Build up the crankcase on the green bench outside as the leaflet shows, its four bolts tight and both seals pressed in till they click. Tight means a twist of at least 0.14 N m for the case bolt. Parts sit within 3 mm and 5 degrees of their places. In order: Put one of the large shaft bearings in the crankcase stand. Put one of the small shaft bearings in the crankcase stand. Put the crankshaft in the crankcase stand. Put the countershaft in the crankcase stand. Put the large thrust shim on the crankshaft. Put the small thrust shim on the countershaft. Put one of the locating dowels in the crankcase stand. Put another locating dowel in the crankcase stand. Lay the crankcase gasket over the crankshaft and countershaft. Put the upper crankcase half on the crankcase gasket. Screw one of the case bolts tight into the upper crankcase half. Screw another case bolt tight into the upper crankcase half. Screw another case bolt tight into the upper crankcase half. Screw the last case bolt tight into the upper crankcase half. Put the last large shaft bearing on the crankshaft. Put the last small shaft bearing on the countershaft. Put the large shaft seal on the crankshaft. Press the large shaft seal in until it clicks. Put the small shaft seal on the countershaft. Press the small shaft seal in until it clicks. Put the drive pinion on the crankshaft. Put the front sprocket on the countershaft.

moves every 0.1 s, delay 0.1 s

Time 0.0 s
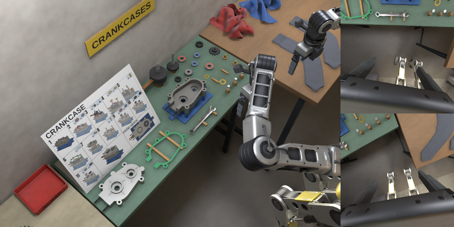C556 R626758482500600500579500561110e694713506 L573758435500600500579500561110e560714365

hold
B500500503
B500500510
B500500519
B500500529
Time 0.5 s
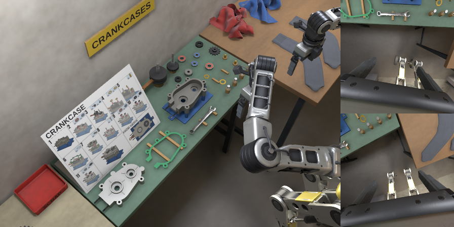C556 R625758481500600500578500563110e692713506 L572758433500600500578500563110e561714363

L500500499 B500500538
R499500499 B500500547
B500500554
L499500499 B500500561
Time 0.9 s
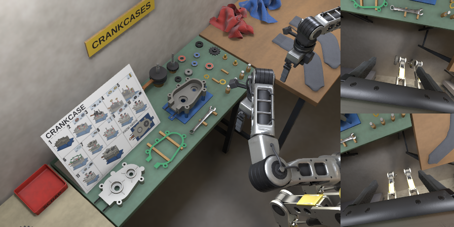C556 R614758473500600500570500572110e680713507 L569758419500600500569500572110e565714350

B500500567
B500500572
B500500575
B500500578
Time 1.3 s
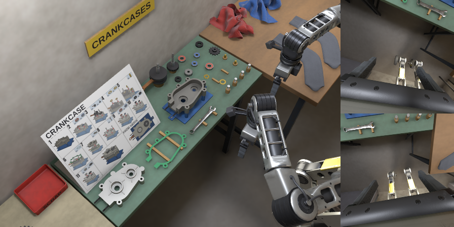C556 R600758458500600500553500585110e658713504 L566758395500600500552500585110e577714328

B500500580
B500500580
B500500578
B500500576
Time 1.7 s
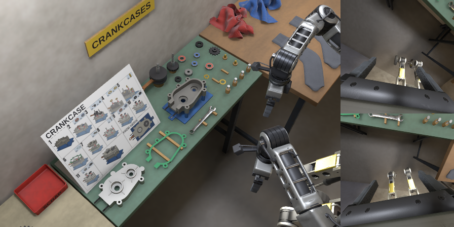C556 R588758436500600500531500595110e633713495 L570758367500600500530500595110e597714305

B500500573
B500500568
B500500562
B500500556
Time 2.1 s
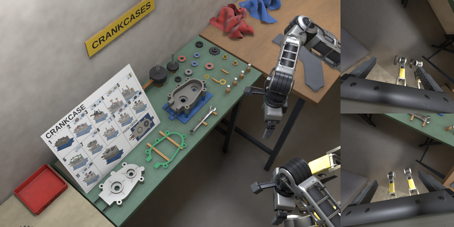C556 R582758415500600500509500600110e612713482 L580758344500600500509500600110e620714288

B500500549
B500500541
L500500501 B500500531
B500500522
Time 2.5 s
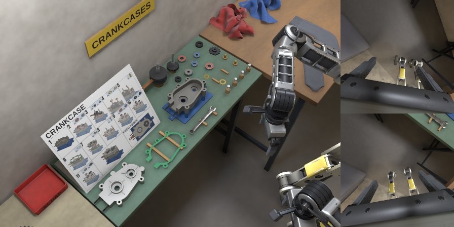C556 R580758401500600500495500600110e600713471 L588758330500600500495500600110e638714280

R500500501 B500500513
L499500501 B502500502
R500500501 B509500490
B519500478
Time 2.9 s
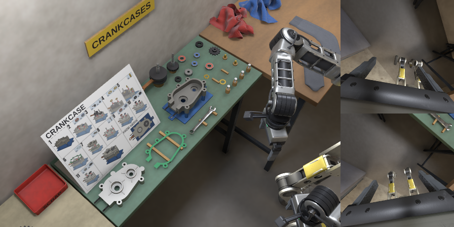C556 R580758398500600500493500600110e597713467 L590758328500600500492500600110e642714279

R498501501 B531499466
B542498455
L498501501 B551497445
B557497437
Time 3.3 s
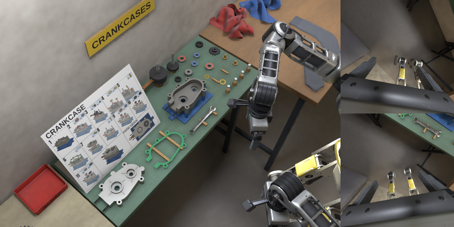C556 R566758409500600500504500600110e591713475 L567758338500600500504500600110e618714283

R499500501 L499500501 B562497432
B564496429
L500500501 B565495429
B563495431
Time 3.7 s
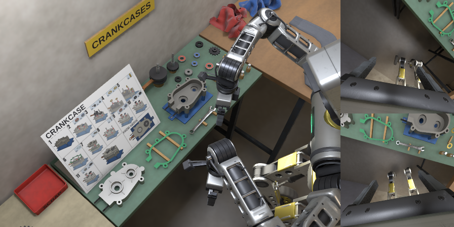C556 R543758434500600500525500597110e582713492 L529758364500600500524500597110e569714298

B559496435
R501500500 B553497440
B546498449
B537499459
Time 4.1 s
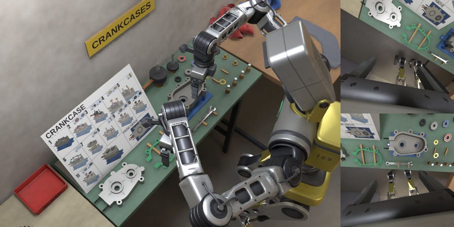C556 R527758461500600500543500590110e577713511 L501758395500600500543500590110e525714324

B526499471
R501499498 L501499498 B515499483
R501499498
L501499498
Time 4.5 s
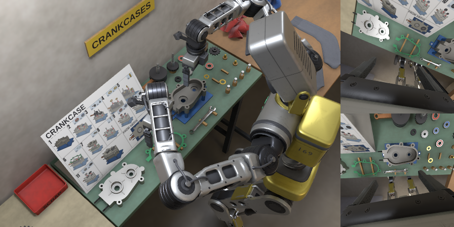C556 R523758472500600500550500587110e576713520 L491758409500600500550500587110e507714339

hold
hold
hold
hold
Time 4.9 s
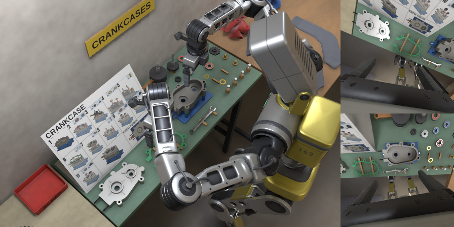C556 R523758472500600500550500587110e576713520 L491758408500600500549500587110e507714338

hold
R501503504 L499504500500502500460
R503507509500501500500 L499509501500504500460
R506513516 L498518502500508500460
R509519523500502500500 L497525503500512500460
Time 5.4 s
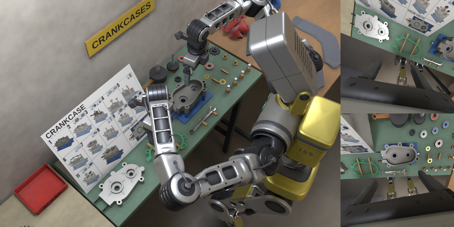C556 R524760474500600500551500586110e577714521 L491761408500600500553500585068e506715338

R512525531500503500500 L495530504500514500460
R514528535500503500500 L495532505500516500461
R514529537500503500500 L496532504500516500500
R514529538500503500500e528515519 L496532504500516500500e496508503
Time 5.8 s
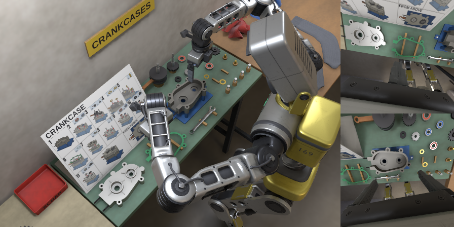C556 R529771488500600500554500584110e585720530 L489774410500600500571500571000e504720339

R514529538500503500500e528513516 L495531504500515500500
R515530537500503500500 L496527503500513500500
R514530537500503500500 L497520502500509500500
R514530537500503500500 L498512501500506500500
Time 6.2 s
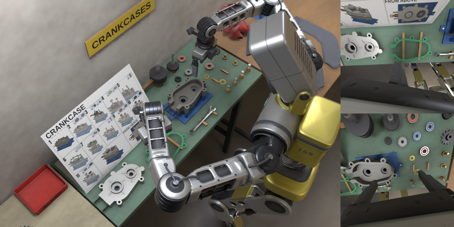C556 R535784505500600499558501582110e598727538 L487787411501600500584500554000e502724341

R514530537500504500500 L499505501
R514531536501504500500
R514532535501503500500
R513532534500503500500
